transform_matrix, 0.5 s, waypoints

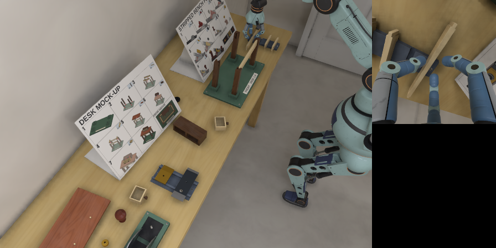R 577 -193 52, 0 0 -100, 100 0 0, 33, tips 0 -24 147, 21 12 146, -21 12 147. Base. Camera 224 1213 1167, 28 -53 -80, -88 -47 1
matrix: 0.002 1.000 0.001 0.577 1.000 -0.002 -0.001 -0.193 -0.001 0.001 -1.000 0.052; gripper: 0.033; thumb: 0.000 -0.024 0.147; index: 0.021 0.012 0.146; middle: -0.021 0.012 0.147
base: 0.000 0.000 0.000

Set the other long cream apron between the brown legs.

matrix: 0.002 1.000 0.003 0.577 1.000 -0.002 -0.002 -0.193 -0.002 0.003 -1.000 0.032; index: 0.021 0.012 0.147
